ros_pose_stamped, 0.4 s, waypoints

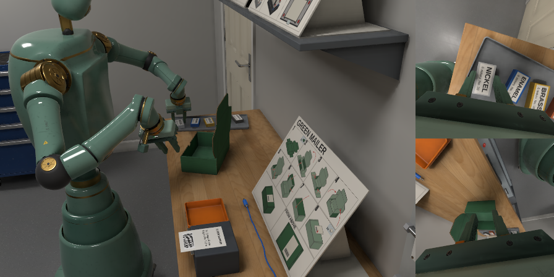R 415 -212 158, 25 45 -86, -97 17 -20, 33. L 359 317 30, -9 33 -94, 97 25 0, 39. Base. Camera 641 -1318 735, -8 89 -44, 100 7 -5
right_pose: {position: {x: 0.4146, y: -0.2122, z: 0.1578}, orientation: {x: -0.640, y: 0.720, z: 0.087, w: 0.254}}
right_gripper: {position: 0.0329}
left_pose: {position: {x: 0.3586, y: 0.3167, z: 0.0297}, orientation: {x: -0.602, y: -0.779, z: -0.105, w: 0.137}}
left_gripper: {position: 0.0389}
base: {forward: 0.0000, left: 0.0000, turn_left: 0.000}

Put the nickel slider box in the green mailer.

right_pose: {position: {x: 0.4146, y: -0.2123, z: 0.1578}, orientation: {x: -0.640, y: 0.720, z: 0.086, w: 0.254}}
left_pose: {position: {x: 0.3695, y: 0.3047, z: 0.0800}, orientation: {x: -0.646, y: -0.743, z: -0.112, w: 0.132}}
left_gripper: {position: 0.0290}
base: {forward: 0.0000, left: 0.0001, turn_left: 0.000}
